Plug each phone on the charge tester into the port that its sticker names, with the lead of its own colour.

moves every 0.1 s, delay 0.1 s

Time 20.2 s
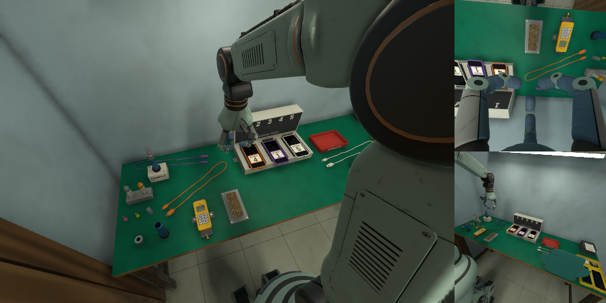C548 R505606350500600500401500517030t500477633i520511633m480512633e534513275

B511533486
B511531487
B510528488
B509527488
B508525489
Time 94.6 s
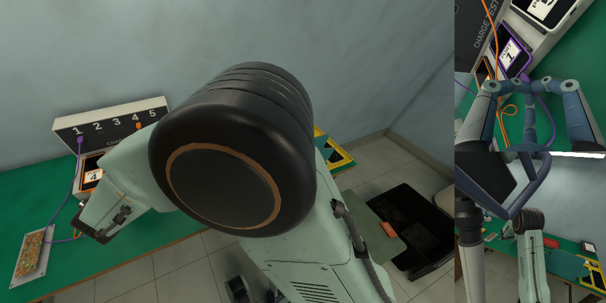C548 R424629328473566570539574445000t500495632i507504633m492504633e501527273

R498501506501503500500t500510492i483490485m516492486
R498501505500503500500t500511491i482489484m517491485
R498501506500503500500t500512491i481489483m518490484
R498501507
R498501507
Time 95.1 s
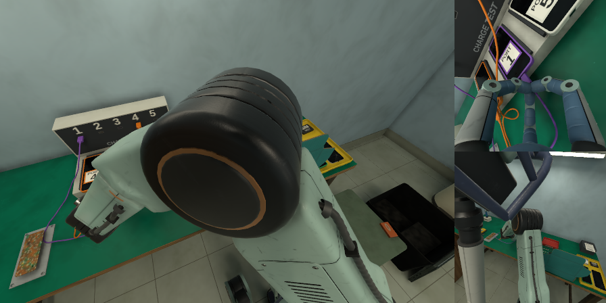C548 R423629330477566571536574443000t500495632i507505633m492504633e499529273

R497501507
R497501507
hold
hold
hold
hold
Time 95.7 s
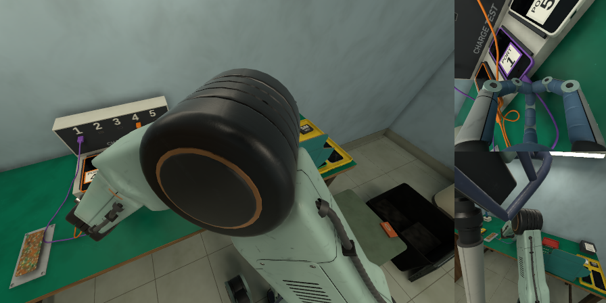C548 R423629331477566571536574443000t500496631i507506633m491505633e499529274

hold
R497501506
R497501507
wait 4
R498501503t500509492i483488484m517490484
R499500500t500500496i492493491m509495491
R499501499t500490500i504500497m497501497
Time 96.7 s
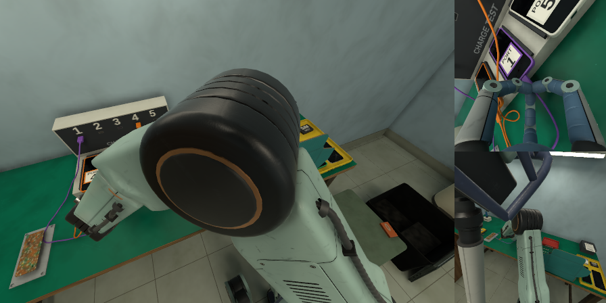C548 R423629330477566571536574443000t500495631i507506633m491505633e500528273

R500500499t500486502i510504500m492505500
R500498498i511505501m491507501
R501495497i508504502
R502490495i503502500m498502500
R504484493t500499500
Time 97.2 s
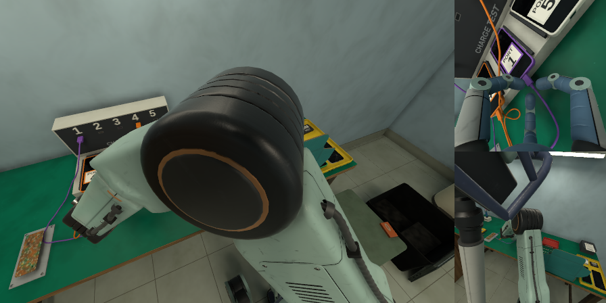C548 R423626329477566571536574443023t500482633i517510632m483510633e501527272

R505478490i499500500m501499500
R505473488
R504472489
R503476492
R502485496
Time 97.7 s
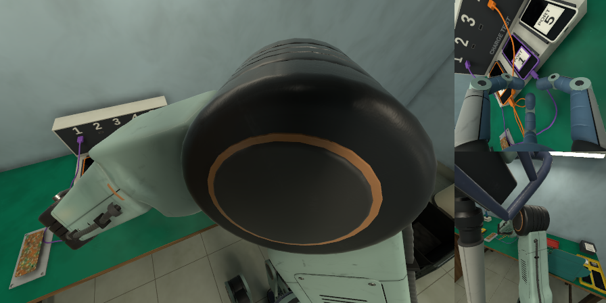C548 R426613324477566571536574443022t500481633i516510632m484509632e509521268

hold
R499500500
hold
R501500500
R509500504
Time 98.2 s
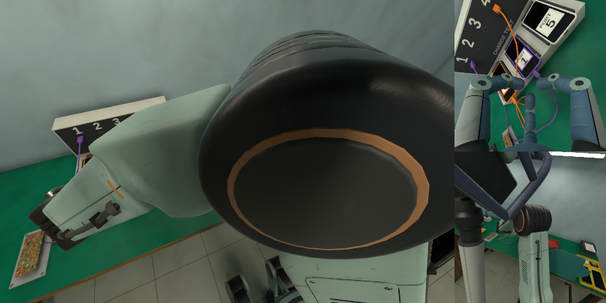C548 R426612323477566571536574443022t500481633i516510632m484509632e510520268

R518500509499501501500
R523500512494506506500
R524500512489511512500
R525499513485515516500
R525499512483518518500
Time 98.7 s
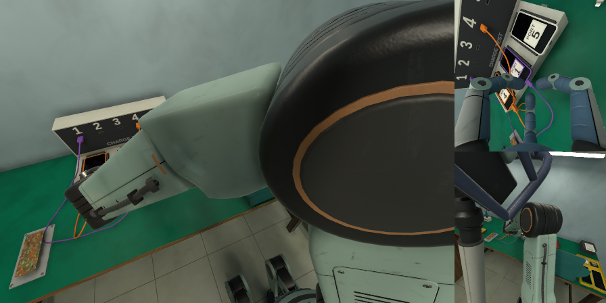C548 R438612329476572565515569429022t500481633i516510632m484509632e521516269

R523500512482520517500
R522500511481521517500
R520499511481521516500
R520499511481521515500
R518499510481522514500
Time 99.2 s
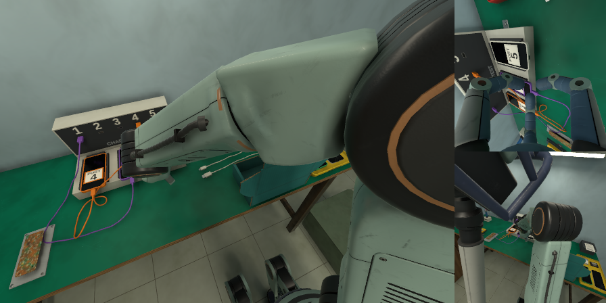C548 R450612334472583548466538414022t500481633i516510632m484509632e531514268

R518500510480523513500
R518500510480523511500
R518500509480523510500
R518500509480524510500
R517500509480524508500
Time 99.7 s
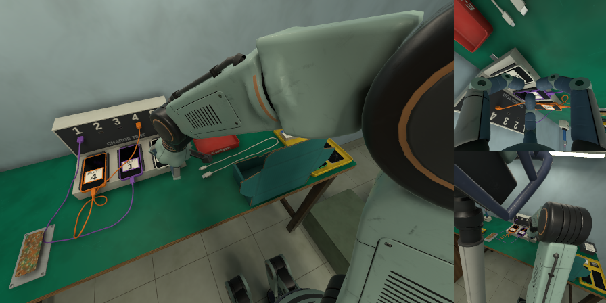C548 R460612339469591528427496432022t500481633i516510632m484509632e534513269

R517500510479524507500
R518501510480524506500
R519501510480525505500
R518501509479525504500
R519501510479525502500
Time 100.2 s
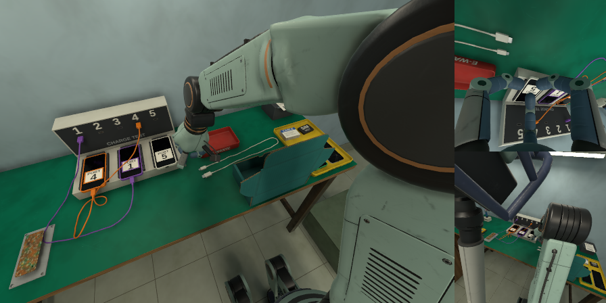C548 R469612343466594506407468480022t500481633i516510632m484509632e533515275

R520502511479524501500
R520504511480524500500
R520507511480523499500
R519511510482521498500
R517515509483519498500
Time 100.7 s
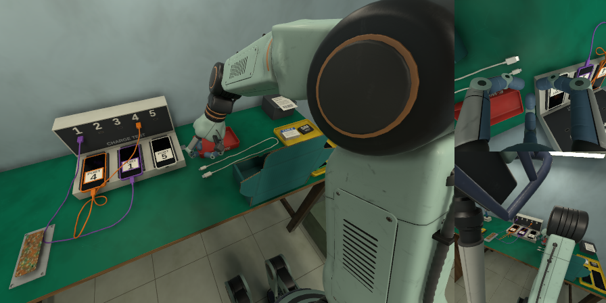C548 R480615348464592486410471533022t500481633i516510632m484509632e532520285

R512519506487515498500
R508521504491511498500
R504520502495506499500
R501516500
R500510500
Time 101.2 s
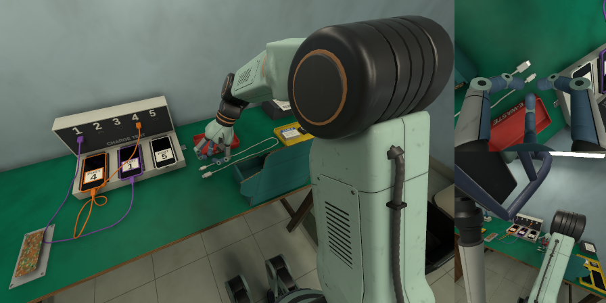C548 R484625350463590478417479552022t500481633i516510632m484509632e531525293

hold
hold
hold
R501509495
R502519490
R502524490
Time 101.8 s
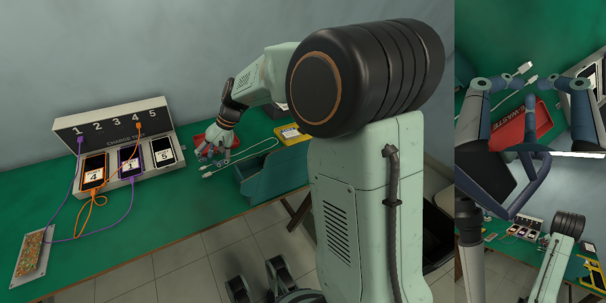C548 R484629349463590479417479552022t500481633i516510632m484509632e531525294

R502525492500501499500
R501520496
R500514498
R500508500
hold
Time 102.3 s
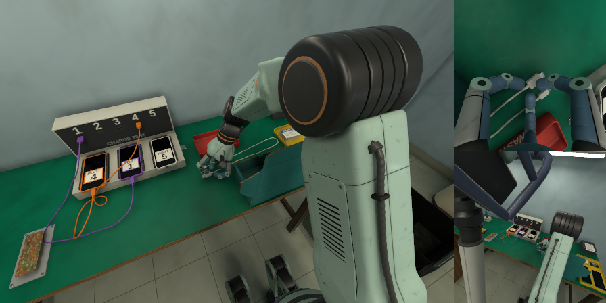C548 R485639346464591479418479553022t500481633i516510632m484510632e529527296

hold
Rt500504500i496497500m503497500
hold
Rt500504500i496497500m504497500
Rt500504500i496498500m504497500
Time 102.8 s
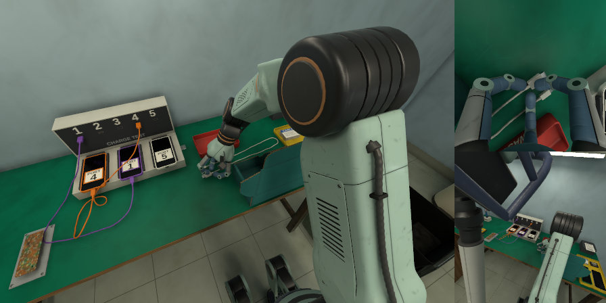C548 R485639347464591480418479553015t500485632i513507633m486509633e529527296

R500502498t500504500i496498500m504497500
Rt500504500m504497500
Rt500500499i498499499m501498498
Rt500503498i496497498m504496497
Ri495497497m505496496
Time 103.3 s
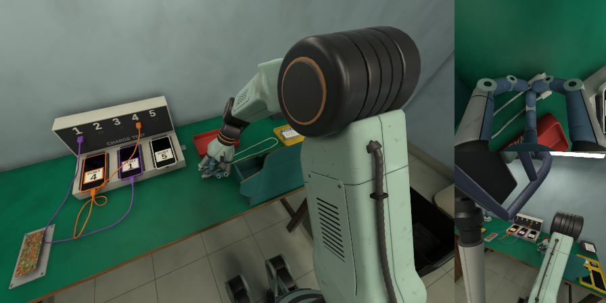C548 R485639346464591479418479553008t500488632i509506632m489508632e529527296

Rt500504498
R499503499
Ri499499500
hold
R500502499
R500503499i499499500
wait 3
R499502499
R500498499
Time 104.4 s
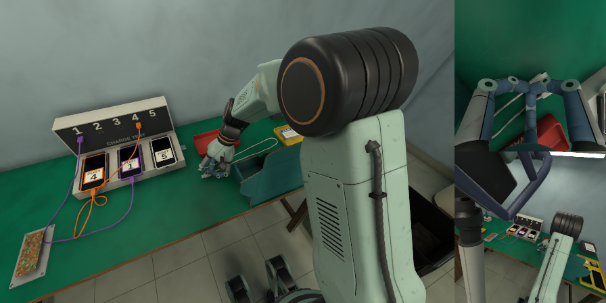C548 R485640346464591480418479553002t500490631i506503629m491506631e529528297

R500494499
R501492500
R501490501t500501500i500500501m501498500
R502488502m501499500
R503485502
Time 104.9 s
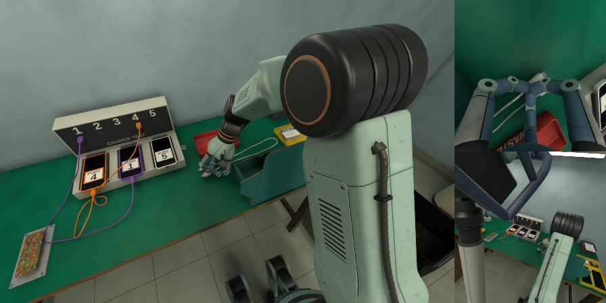C548 R485636346464591479418479553002t500490632i506503630m491505631e530526295

R503482502
R503483502
R502490501
hold
hold
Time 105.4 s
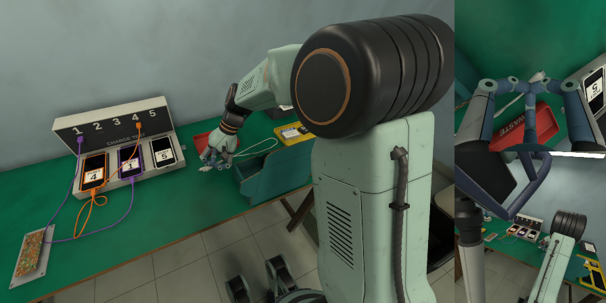C548 R487629347464591479418479553002t500491632i506503631m491505631e532524292

hold
R499489500500502500500t500502499i498499499m503498498
R498477501500504499500t500504501i498499502m499501501
R494469502501512497500t500499501
R487468504502521495500i497498502
R479471506502528494500i496497500
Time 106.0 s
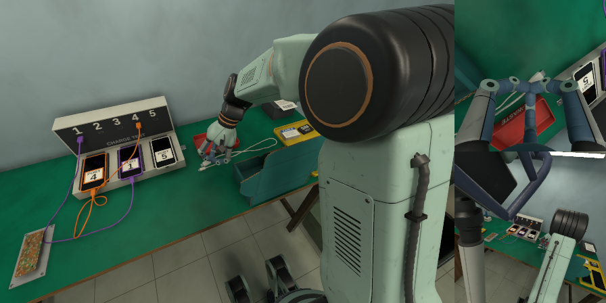C548 R485619348464592485425481563002t500491633i505504633m490506632e533519284

R473477508503531495500i495497499
R470484509504533497500t500504498i497498497m503498498
R469488510504534499500t500508495i494496493m507496495
R469492510504534501500t500510494i491495491m510494493
R469493509504534502500
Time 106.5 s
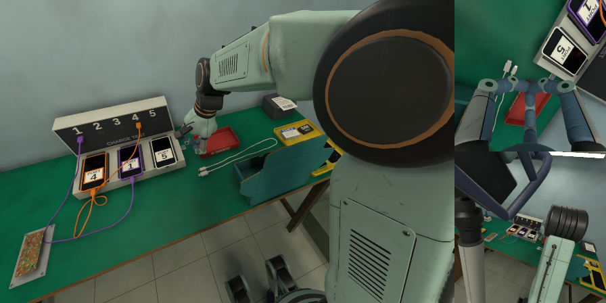C548 R470609354469594511472480594000t500491633i503502632m492505631e531517279

R470493509505534504500t500506496i493495494m506496496
R470493510506533506500t500501499i498499499m501499500
R468494511506533508500
R467495512506532510500i498499498m501500499
R468498515506529511500i498499498
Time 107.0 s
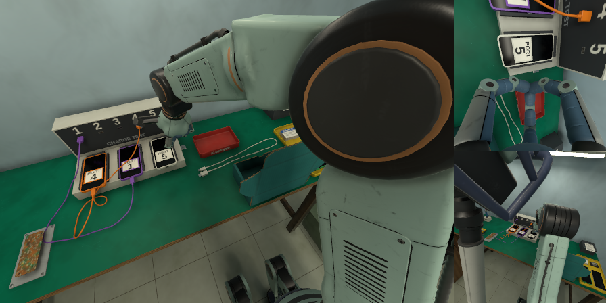C548 R453605360475589538534472590000t500491633i504503633m491504632e524519279

R471502518506525510500
R475506521505519508500t500501498m501499499
R480510521503513506500
R487511519502507504500t500501499
R493509515i498499498
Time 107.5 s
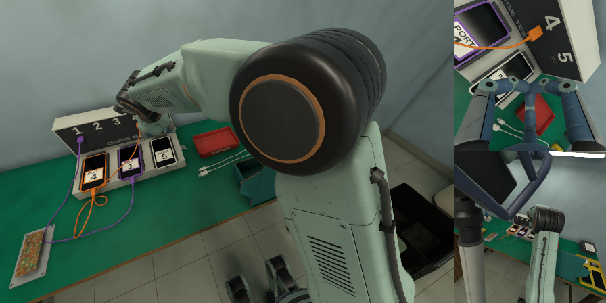C548 R439607371479582553567473569000t500490632i504503632m491504632e513527286

R497506508
Rt500503500i500501500m503499501
R500500500
Rt500503500
R502500499t500493500i508505500m495503500
